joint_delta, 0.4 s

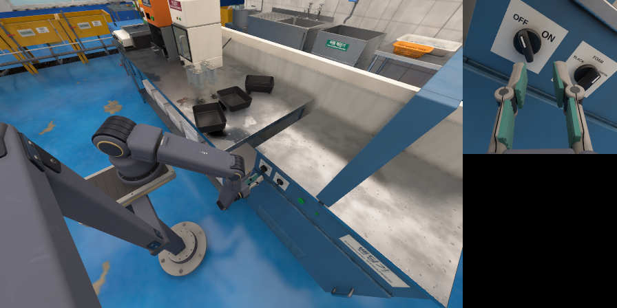R joints 38 111 0 84 -39 -101 -42, 533 -151 695, 100 0 0, 0 -84 55, 29. Camera 158 -400 1402, 40 50 -77, 79 -62 0

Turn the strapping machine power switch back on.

R442498521468556529393500
